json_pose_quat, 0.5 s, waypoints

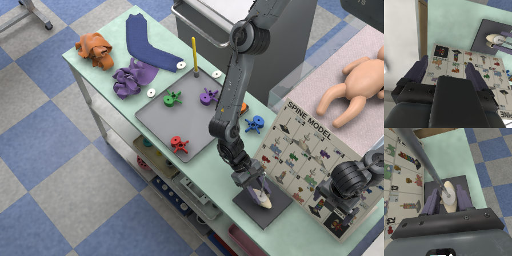R 449 -25 82, 0 71 -71, 100 -1 0, 41. L 388 182 236, 0 0 -100, 0 -100 0, 94. Base. Camera 949 312 1504, -31 -42 -85, -73 68 -7
{"right": {"position": [0.449, -0.025, 0.082], "rotation": [0.272, -0.657, -0.648, -0.272], "gripper": 0.041}, "left": {"position": [0.388, 0.182, 0.236], "rotation": [0.000, 1.000, 0.000, 0.000], "gripper": 0.094}, "base": [0.000, 0.000, 0.000]}

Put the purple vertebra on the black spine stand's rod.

{"right": {"position": [0.437, -0.090, 0.102], "rotation": [0.260, -0.693, -0.623, -0.255]}}
